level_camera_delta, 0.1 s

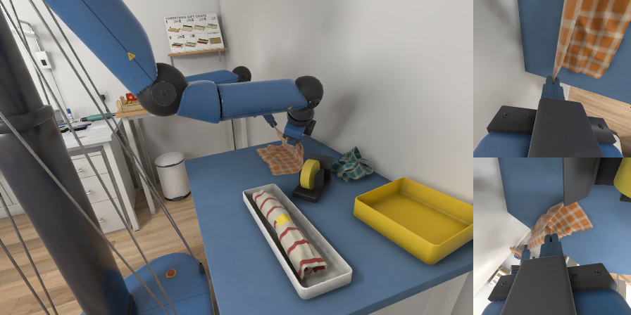R 149 287 707, -1 77 63, -49 55 -68, 2. L 117 297 932, 50 86 7, -86 50 -12, 2. Base. Camera 397, -4 42 91, 100 10 0

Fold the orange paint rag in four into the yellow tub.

R491506498497496497498 L490508499501500495498 B500500500
